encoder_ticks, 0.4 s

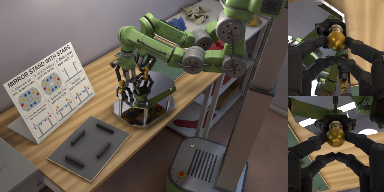R joints -37 15 29 75 105 165 86, 460 87 150, 0 1 -100, 57 82 0, 25, tips 18 -20 147, 18 21 147, -18 5 142, -18 -8 142. L joints 5 -19 85 40 130 134 -88, 500 237 150, 1 0 -100, 84 -54 0, 25, tips 18 20 147, 18 -21 146, -18 -7 142, -18 6 142. Torso joints 720. Base. Camera 8 1484 1172, 23 -74 -64, -93 -36 8
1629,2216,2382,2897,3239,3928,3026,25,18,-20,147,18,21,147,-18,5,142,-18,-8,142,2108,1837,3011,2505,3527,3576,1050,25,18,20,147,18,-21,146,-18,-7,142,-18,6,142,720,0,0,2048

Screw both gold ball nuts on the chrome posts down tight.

1627,2154,2443,2900,3237,3933,3642,10,18,-9,143,18,2,140,-18,2,141,-18,-4,141,2130,1817,3023,2511,3522,3577,458,10,18,7,142,18,-4,140,-18,-4,141,-18,3,141,722,0,0,2048
